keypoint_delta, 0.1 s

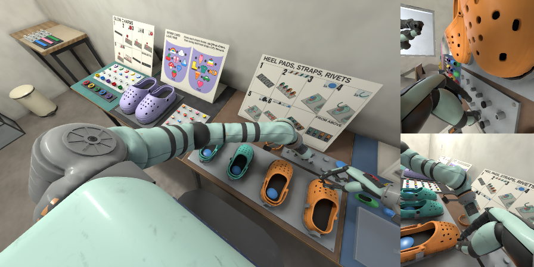R 368 466 120, -49 87 8, -6 -13 99, 2, tips 13 28 105, 13 49 106, 5 37 55. L 391 552 262, 46 79 40, -65 0 76, 11, tips 13 -23 104, 13 -56 105, 5 -36 63. Base. Camera 593, -4 83 56, 100 5 0

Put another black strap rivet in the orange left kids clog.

R491507494479486503483490494t500507498i501493498m500500500 L500500500503500496497500503t500500500i500500500m500500500
